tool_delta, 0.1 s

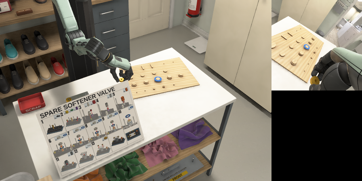R -86 894 1112, -1 100 0, 96 1 28, 19, tips 19 37 148, 31 75 149, 8 75 150, -14 52 68. Base. Camera 1042, -1 66 75, 100 1 0

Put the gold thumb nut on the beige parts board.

R522548511499500499486t502518495i499491498m500491497r500500500 B500500500
